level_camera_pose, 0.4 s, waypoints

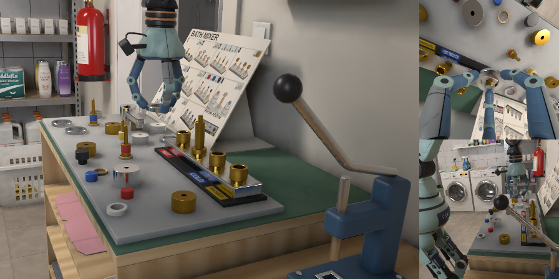R -90 186 871, 1 100 1, -39 0 92, 45, tips 0 -30 146, 28 16 146, -26 15 146. Base. Camera 325, 1 28 96, 100 -5 0
R477546468501600501461500592045t500500500i500500500m500500500 B500500500

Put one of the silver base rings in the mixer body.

R496545456501600501466500594031t500513495i483490494m516490494
